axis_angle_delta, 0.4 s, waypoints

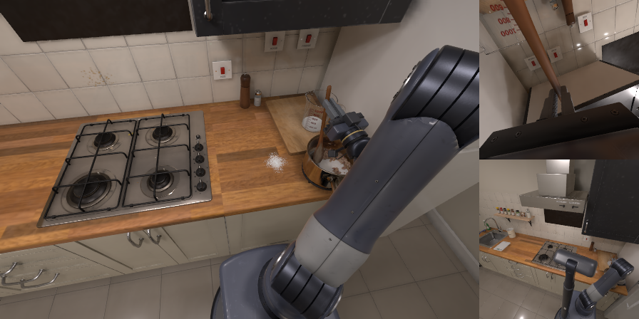R 502 -232 268, 97 16 18, -17 99 2, 10. Base. Head -10 52. Camera 15 140 675, 61 -11 -79, -17 -99 0

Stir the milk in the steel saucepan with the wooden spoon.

position: -8.0 -1.0 0.1; rotation: -0.13 -0.17 0.98 0.3; gripper: 0.0
base: 0.0 0.0 0.0
